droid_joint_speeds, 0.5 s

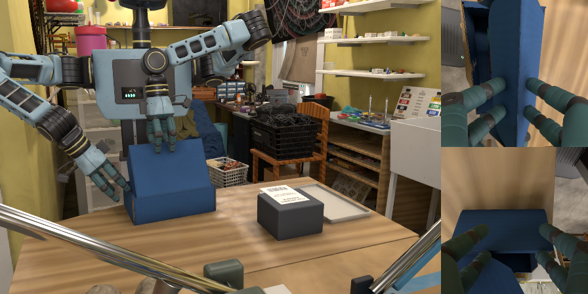R joints 103 50 -124 108 -52 44 22, 419 -95 954, -11 58 -81, -98 -18 0, 56, tips 19 -36 131, 19 36 131, -19 35 131, -19 -37 131. L joints 118 20 -111 109 -77 73 95, 415 24 1052, 16 4 -99, 97 18 16, 21, tips 19 20 129, 19 -17 128, -19 -18 128, -19 18 128. Torso joints 746. Base. Camera 1383 -44 1290, -95 22 -24, 23 97 -1

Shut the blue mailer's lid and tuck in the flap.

[0.00, 0.00, 0.00, 0.00, 0.00, 0.00, 0.00, 0.49, 0.000, 0.000, 0.000, 0.000, 0.000, 0.000, 0.000, 0.000, 0.000, 0.000, 0.002, 0.001, 0.08, -0.43, -0.24, 0.44, -0.78, -0.01, 1.08, 0.63, 0.000, 0.008, 0.004, 0.000, -0.026, 0.007, 0.000, -0.028, 0.007, 0.000, 0.024, 0.006, 0.000, 0.000, 0.000, 0.000]
